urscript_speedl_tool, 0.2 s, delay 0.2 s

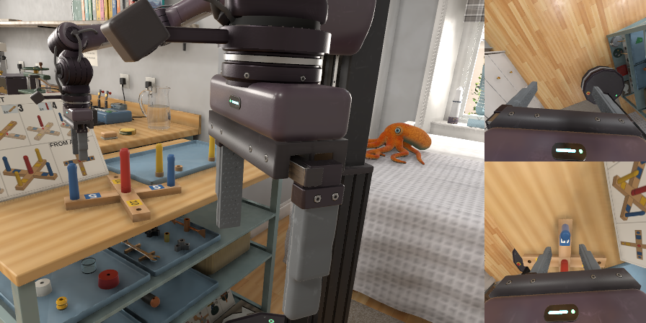R -411 270 908, -1 100 0, -60 0 80, 54. L 19 136 237, 0 100 -1, -39 1 92, 110. Base. Camera 419, 2 29 96, 100 -6 0

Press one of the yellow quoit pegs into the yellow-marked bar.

speedl(in_tool([-0.221, 0.032, -0.045, 0.00, 0.00, 0.00]), a=5) # right
rq_move(129) # right
speedl(in_tool([-0.002, 0.001, -0.001, 0.00, 0.00, 0.00]), a=5) # left
rq_move(0) # left
set_base([0.000, 0.000, 0.00])
